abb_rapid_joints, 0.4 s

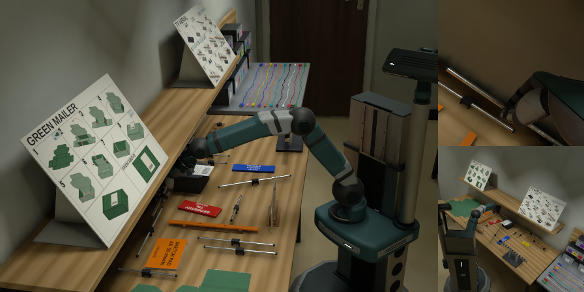R joints 29 25 82 24 18, 671 -307 89, 28 6 -96, 72 -68 17, 0, tips 15 38 124, 16 54 126, 6 44 67. Torso joints 319. Base. Camera 1220 1070 1025, -45 -77 -45, -84 53 -7
MoveAbsJ [28.8,24.9,82.3,24.4,18.2], vmax, fine, tool0;
g_MoveTo 0.0;
Set_thumb [15.0,37.6,124.1];
Set_index [16.3,54.0,125.5];
Set_middle [6.0,43.7,66.7];
Set_torso [318.7];
Set_base [0.0,0.0,0.0];

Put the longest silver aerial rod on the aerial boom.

MoveAbsJ [37.4,12.8,96.5,21.4,20.0], vmax, fine, tool0;
Set_thumb [16.1,46.5,121.8];
Set_index [17.4,45.5,122.6];
Set_middle [6.0,44.6,63.2];
